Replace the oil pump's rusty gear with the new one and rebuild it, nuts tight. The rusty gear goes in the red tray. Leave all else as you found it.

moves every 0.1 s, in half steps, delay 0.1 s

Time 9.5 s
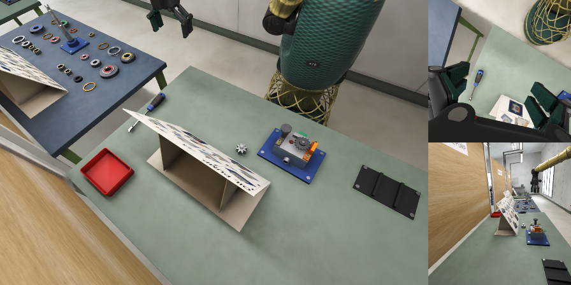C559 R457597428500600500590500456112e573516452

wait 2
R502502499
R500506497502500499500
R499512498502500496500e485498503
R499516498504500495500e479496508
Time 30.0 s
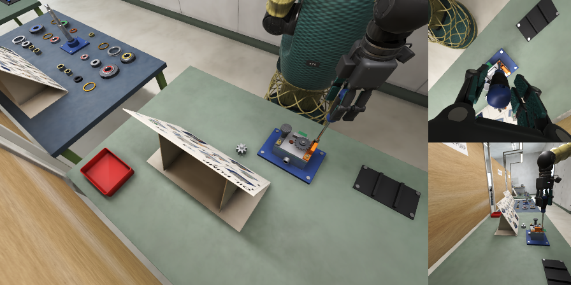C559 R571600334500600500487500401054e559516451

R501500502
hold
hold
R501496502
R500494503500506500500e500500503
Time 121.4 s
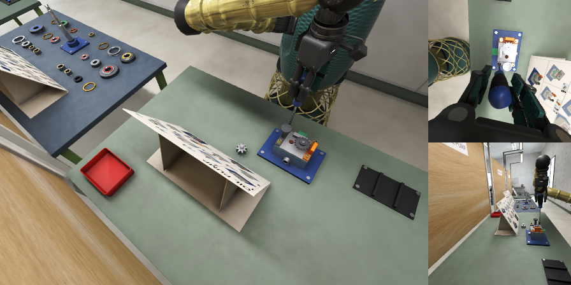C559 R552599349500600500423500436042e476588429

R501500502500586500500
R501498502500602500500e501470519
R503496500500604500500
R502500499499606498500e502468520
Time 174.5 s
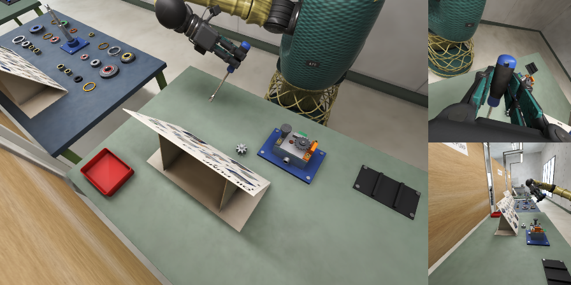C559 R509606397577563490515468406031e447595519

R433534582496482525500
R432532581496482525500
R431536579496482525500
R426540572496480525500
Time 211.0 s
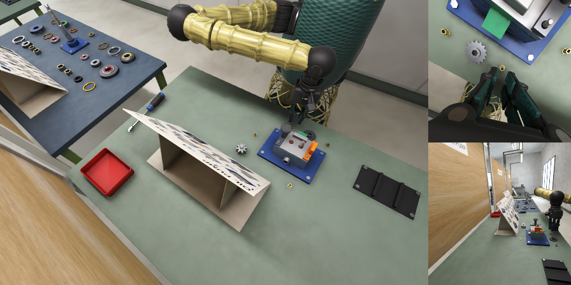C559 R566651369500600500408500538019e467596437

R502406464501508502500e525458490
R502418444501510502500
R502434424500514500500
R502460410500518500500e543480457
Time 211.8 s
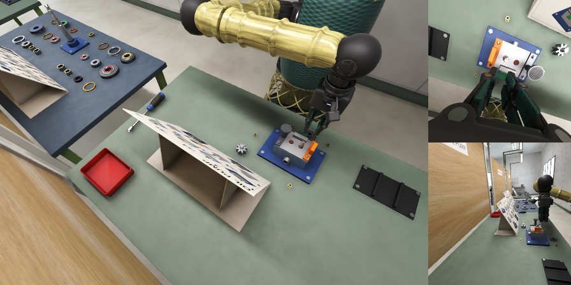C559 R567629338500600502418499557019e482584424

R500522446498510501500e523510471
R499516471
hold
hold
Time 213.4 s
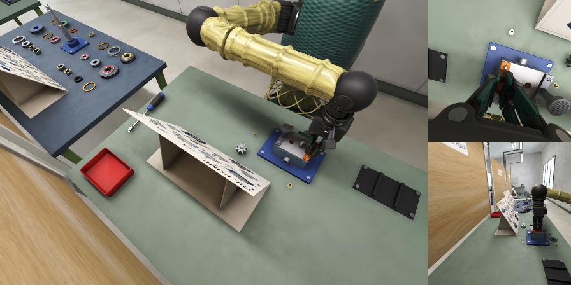C559 R567641328500600500421500562010e486590417

hold
hold
R500480500
R505460497
R529456479e530482481
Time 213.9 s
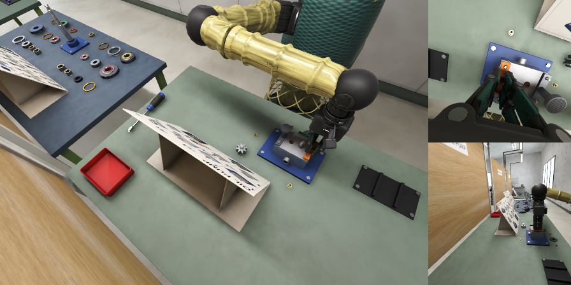C559 R567638328500600500421500562010e487589417

R555472456e555492456
R568504444e566500445
R569532446e563510447
R551564461e539532458
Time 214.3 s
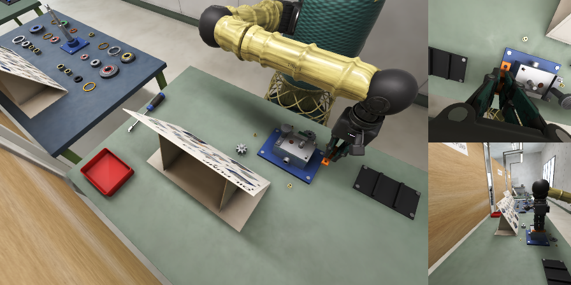C559 R579635319500600501421499562010e497587409

R531590475e517546468
R515596487e500544483
R508586494e495540489
R504560499e492528496
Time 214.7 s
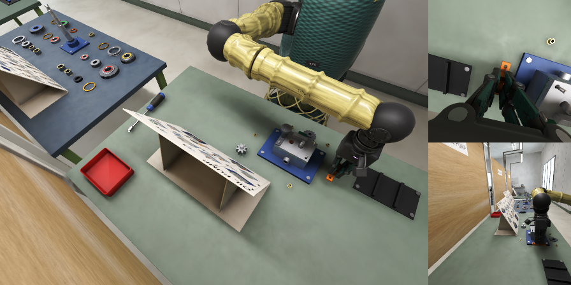C559 R585653314500600500421500562010e503595402

R500536500e495520496
R498514501e496508501
hold
hold
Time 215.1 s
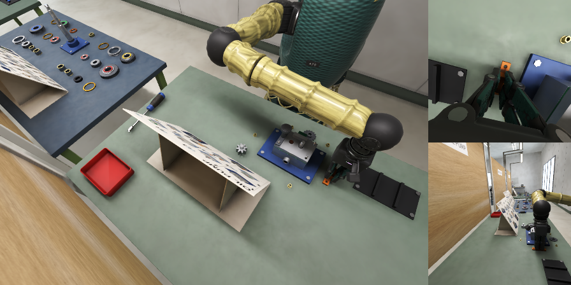C559 R585660314500600500421500562010e502599401

R501504502500500500511
hold
R500502500
hold
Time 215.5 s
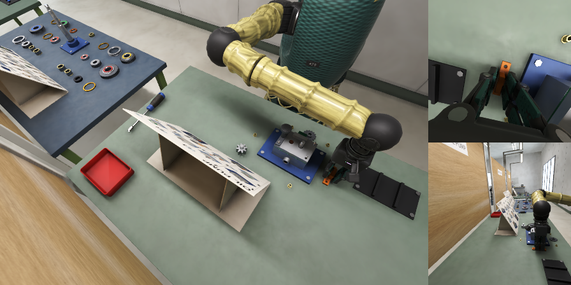C559 R585661314500600500421500562021e502599401

hold
hold
R501478502
R498452504
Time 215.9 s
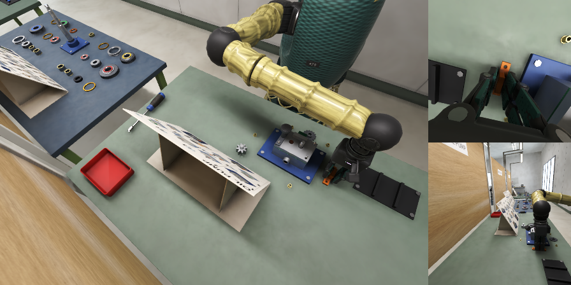C559 R585660314500600500421500562021e502599401

R488426511e493468517
R474414519e483462527
R461416531e470464537
R450424541500500500525e459466546
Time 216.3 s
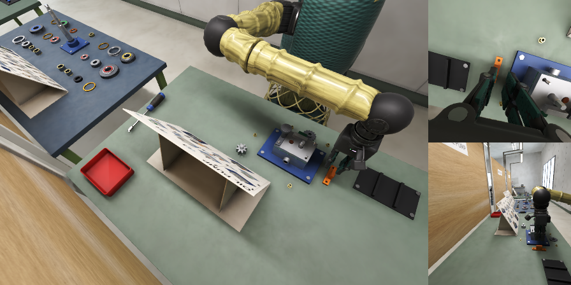C559 R581644317500600499421500562021e501592404

R442440549e451472552
R432450553e444476560
R428460557e439486563
R425466561e439492566
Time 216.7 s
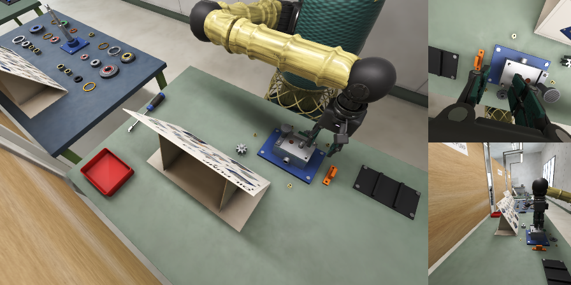C559 R568631328500600499421501562046e490586416

R425472561e440496568
R426478558e445498567
R439492549e454504555
R456502534e466508539
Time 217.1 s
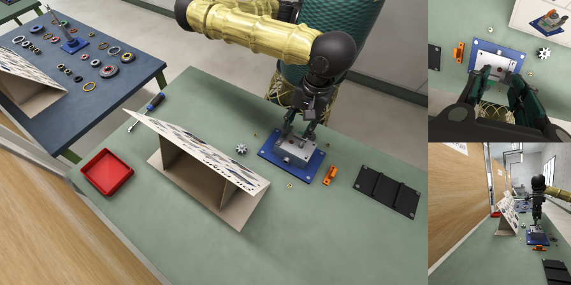C559 R552625340500600499421501562046e477585430

R477506516
hold
hold
R503500500
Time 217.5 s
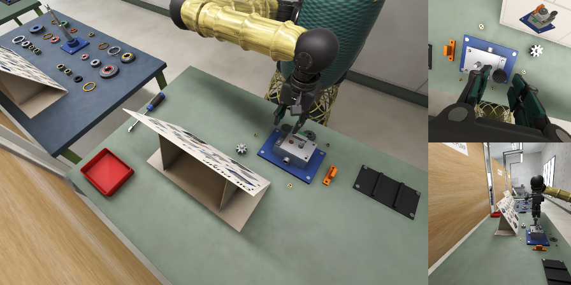C559 R548626343500600499421501562046e472586436

R501502502
R500518500
R499534498501498502500
R499538498
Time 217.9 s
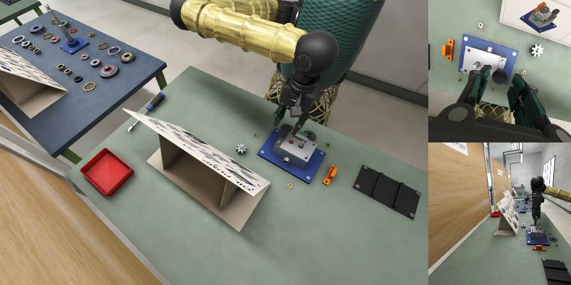C559 R548629344500600500421500562046e472586436

R502532499e493520497
R501520502
R500508500
hold
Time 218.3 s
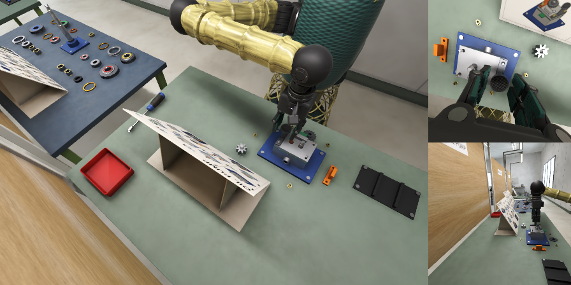C559 R547635343500600500421500561046e471589435

R503498500500500500460
R500500500500500500460
R500500500500500500460
R500500500500500500490
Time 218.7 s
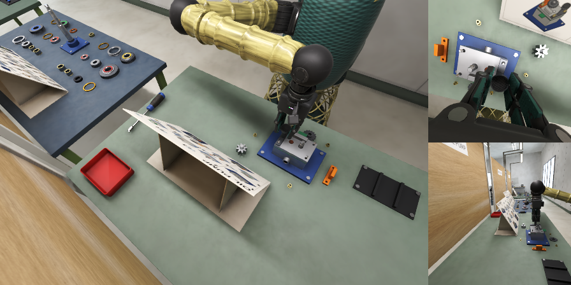C559 R548635343500600500421500561031e471589435

R502500499500500500490
R502500499500500500490
hold
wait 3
R501482502
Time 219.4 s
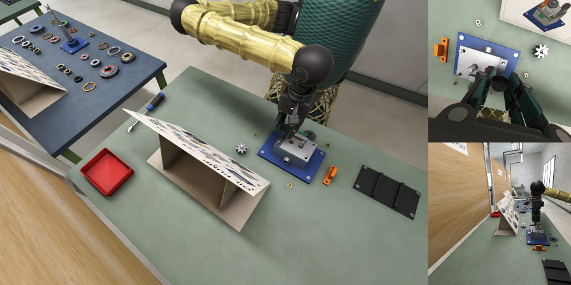C559 R548635343500600500421500561031e471589435

R499466506
R497462530
R494472556e476494539
R491486580e465500554
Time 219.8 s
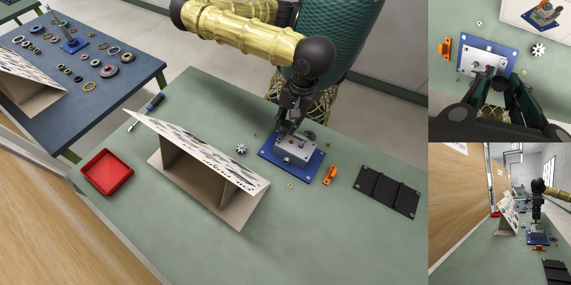C559 R547630346500600500421500561031e471586437

R488506590e461504562
R491526590e461512562
R491544583e464522556
R492564565503500500500e469532539
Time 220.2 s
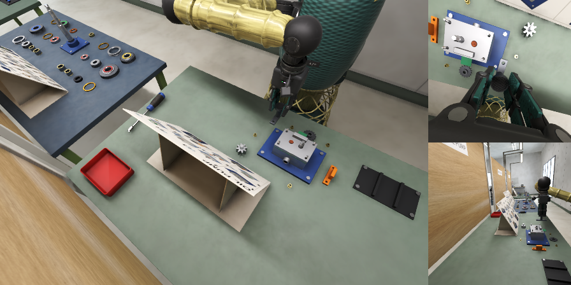C559 R545630364499600499421500561031e462587450

R494578546e473538527
R497580527e480536514
R500570514e486532505
R502550506
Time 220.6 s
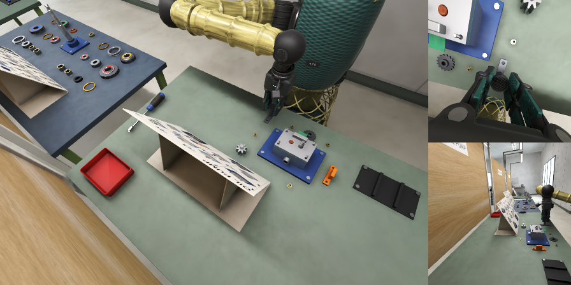C559 R544646374499600500421499561031e456595456

R501530502
R500512500
hold
hold
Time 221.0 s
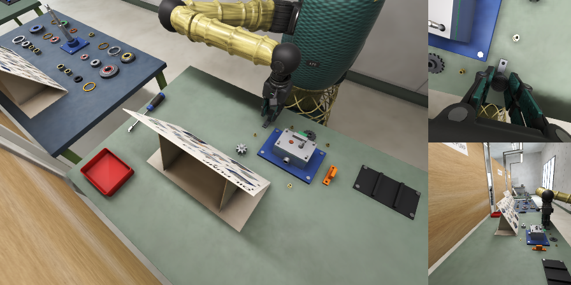C559 R544653375499600500421499561031e455598456

R502502499500500500515
hold
hold
hold
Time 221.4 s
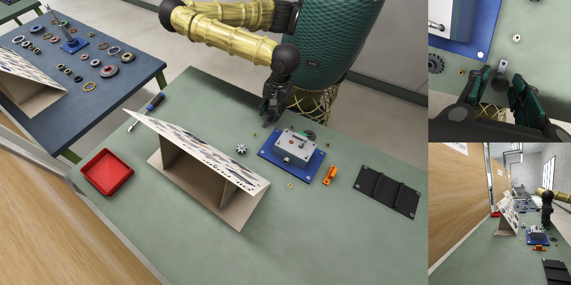C559 R544654375499600500421499561046e455598456

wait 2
R502474496500506500500
R503450488500514500500e511476495
R513434466500538500500e524462478
R521432443500566500500e538448460
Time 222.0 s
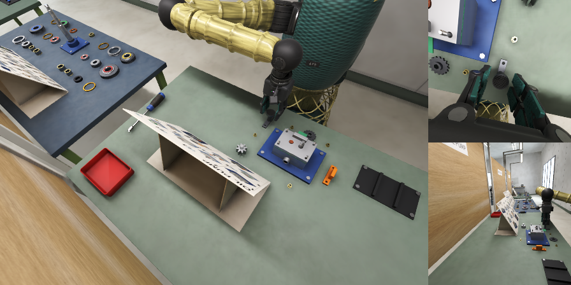C559 R544648374499600500424499565046e457595456

R526444427500584500500e547446449
R529462420500590500540e551450444
R528478419498594501540e554454444
R529484417498596501540e555460446
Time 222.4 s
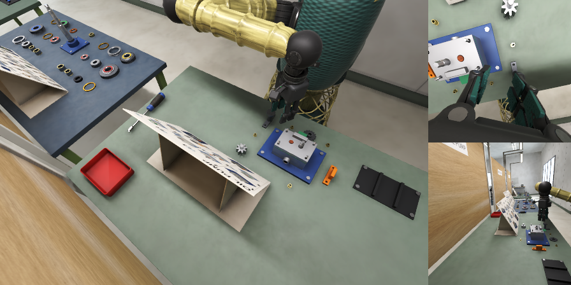C559 R549637360500600501472499596048e466584446

R529492417497596500527e555466446
R527498421497590500500e553470450
R521514436498572501500e542482460
R515526455498550501500e528494470
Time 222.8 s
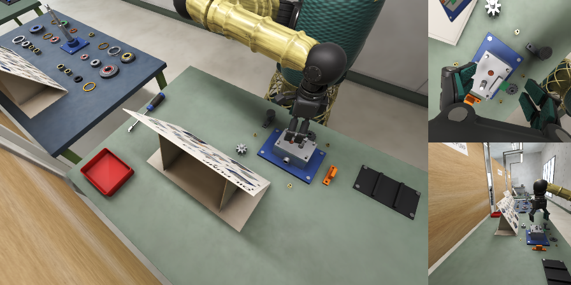C559 R555634342500600501542499591094e478577434

R506518478497526500500
R501506494499508498500
hold
hold
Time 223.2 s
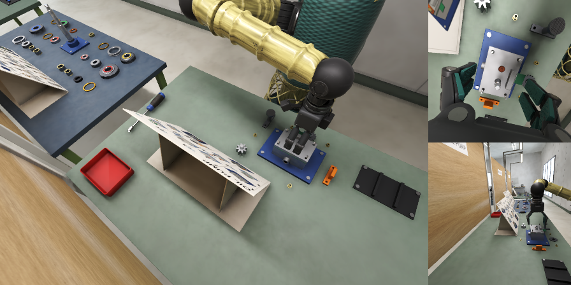C559 R557638336500600501562499578094e482576430

R501518502498500501500
R501532502
R500538500498498501500
R499536498e494518495
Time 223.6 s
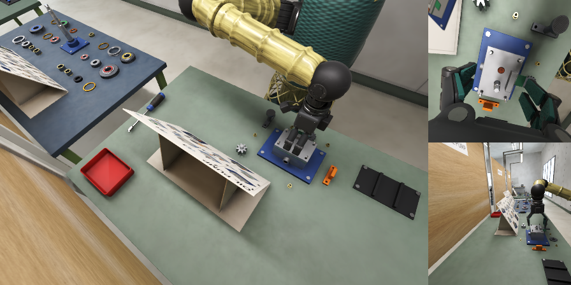C559 R557641336500600500562500578094e482577430

R500532500e494520495
R501528502
R503516500
hold
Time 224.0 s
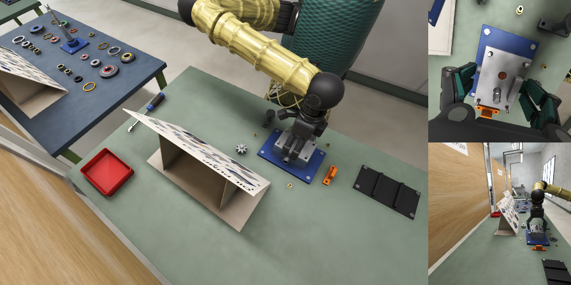C559 R557648336500600500562500579094e481580429

R500500500
R500500500500500500460
R500500500500500500460
R500500500500500500460
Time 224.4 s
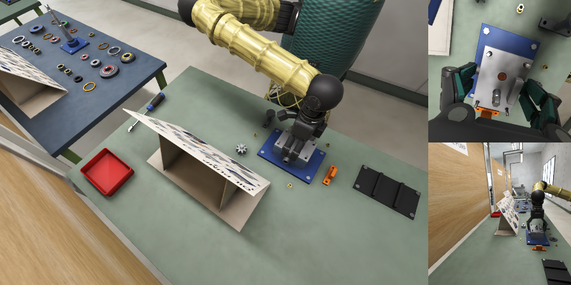C559 R557649336500600500562501579092e481580428

R500500500500500500460
R500500500500500500490
R500500500500500500490
R500500500500500500490
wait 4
R502480499
